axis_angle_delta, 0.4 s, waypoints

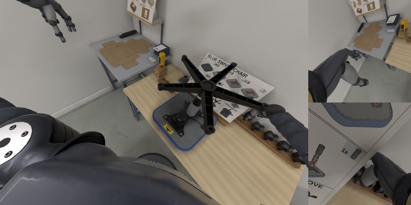R 635 -470 96, 0 0 -100, 85 -53 0, 46, tips 15 15 124, 24 75 125, 7 76 125, -10 41 57, -22 41 51. L 429 528 532, 0 0 -100, -91 -42 0, 78, tips 15 0 124, 24 -93 126, 6 -93 125, -10 -40 66, -21 -39 59. Base. Head 21 57. Camera 116 25 728, 51 20 -84, 36 -93 0

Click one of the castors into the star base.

right position: -1.7 0.1 7.7; rotation: -0.03 -0.10 0.99 1.1; gripper: 3.2; thumb: 0.5 4.7 -1.7; index: -0.3 -2.6 -0.7; middle: -0.1 -2.5 -0.9; ring: -0.1 0.1 -0.1; little: 0.0 0.0 -0.1
left position: 0.0 0.0 0.0; gripper: 7.8; thumb: 0.0 0.1 0.0; index: 0.0 0.0 0.0; middle: 0.0 0.0 0.0; ring: 0.0 0.0 0.0; little: 0.0 0.0 0.0
base: 0.0 0.0 0.0
head: -0.2 -0.1
